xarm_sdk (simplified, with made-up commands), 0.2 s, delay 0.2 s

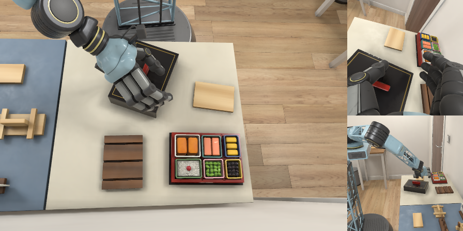R 658 -38 121, 31 68 -66, 95 -17 27, 86, tips 0 -56 176, 30 54 178, 0 53 178, -30 54 178. Camera 939 -83 703, -31 12 -94, 16 98 7
arm.set_servo_cartesian([657.9, -38.0, 121.2, 157.4, -44.4, 96.2])
arm.set_gripper_position(478)
arm.move_thumb(0.0, -55.5, 175.9)
arm.move_index(30.3, 53.6, 178.1)
arm.move_middle(0.0, 53.5, 178.2)
arm.move_ring(-30.3, 53.7, 177.9)

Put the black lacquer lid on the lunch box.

arm.set_servo_cartesian([586.7, -60.9, 115.9, 160.7, -45.1, 86.8])
arm.set_gripper_position(487)
arm.move_thumb(0.0, -56.3, 175.8)
arm.move_index(30.3, 54.4, 178.1)
arm.move_middle(0.0, 54.0, 178.2)
arm.move_ring(-30.3, 54.1, 177.9)
